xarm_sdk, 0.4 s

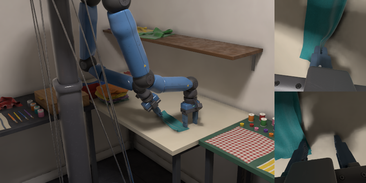R 481 -95 14, 0 0 -100, 98 19 0, 58. L 373 61 29, 53 6 -85, -84 -10 -53, 2. Base. Camera -301 -1428 766, 32 88 -34, 93 -36 -5
right.set_servo_cartesian([480.8, -95.5, 14.5, -180.0, -0.1, 100.9])
right.set_gripper_position(524)
left.set_servo_cartesian([372.9, 60.9, 28.9, -147.8, 0.0, -83.4])
left.set_gripper_position(21)
base.move(0.0, 0.0, 0.0)

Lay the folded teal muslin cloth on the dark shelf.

right.set_servo_cartesian([479.1, -95.9, 26.0, -180.6, -0.4, 100.9])
right.set_gripper_position(361)
left.set_servo_cartesian([370.2, 59.9, 30.2, -147.1, 0.1, -83.4])
left.set_gripper_position(0)
base.move(0.0, 0.1, 0.0)
